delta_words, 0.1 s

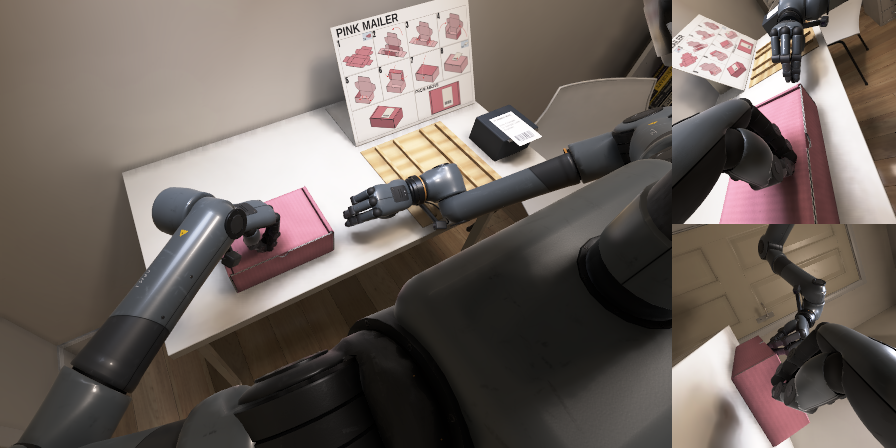R 31 660 489, -81 59 2, -51 -68 -52, 0, tips 17 40 123, 24 51 125, 6 49 124, -13 41 61. L -144 631 404, -1 100 0, -67 0 -75, 0, tips 16 -42 123, 24 -50 124, 6 -49 124, -14 -43 58. Base. Camera 1501, 0 81 59, 100 0 0

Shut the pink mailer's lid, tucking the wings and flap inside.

R right 0t501503499i500498499m500500500r500500500 L down 6 away 1t504482493i499509496m500507496r500500499 B500500500
